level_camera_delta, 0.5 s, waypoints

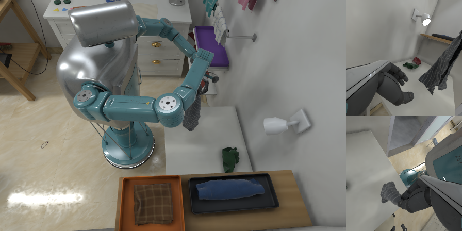R 180 722 562, 50 85 18, -80 53 -27, 0, tips 16 43 124, 20 52 126, 4 43 123. L 228 907 724, -38 53 -76, -89 0 45, 31, tips 15 -24 124, 21 -70 126, 4 -69 125. Base. Camera 1079, 7 86 51, 100 -8 0

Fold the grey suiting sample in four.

Rt501515494i500484494m500499499 L500500500500500500499t500500500i500500500m500499500 B500500500
